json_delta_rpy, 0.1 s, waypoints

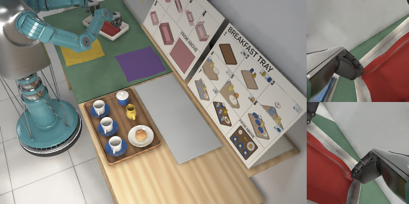R 664 -105 54, 19 3 -98, 97 12 19, 0, tips 14 33 124, 21 44 123, 4 44 124. L 648 101 51, 19 3 -98, -97 -12 -19, 0, tips 16 -37 123, 20 -50 125, 4 -45 124. Base. Camera -395 -1561 1392, 44 46 -77, 72 -70 -1

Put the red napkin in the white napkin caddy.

{"right": {"position": {"x": 14.1, "y": 0.2, "z": -14.0}, "rotation": {"roll": 0.1, "pitch": -0.4, "yaw": 0.0}, "thumb": {"thumb_x": 2.4, "thumb_y": 14.1, "thumb_z": -4.7}, "index": {"index_x": -1.6, "index_y": -7.1, "index_z": -3.1}, "middle": {"middle_x": 0.4, "middle_y": -2.4, "middle_z": -1.3}}, "left": {"position": {"x": 12.7, "y": 1.6, "z": -12.0}, "rotation": {"roll": -0.1, "pitch": -1.5, "yaw": 0.0}, "thumb": {"thumb_x": 0.1, "thumb_y": -12.5, "thumb_z": -4.4}, "index": {"index_x": 0.1, "index_y": 8.5, "index_z": -3.6}, "middle": {"middle_x": -0.2, "middle_y": 3.2, "middle_z": -1.4}}, "base": {"forward": 0.2, "left": 0.6, "turn_left": 0.0}}
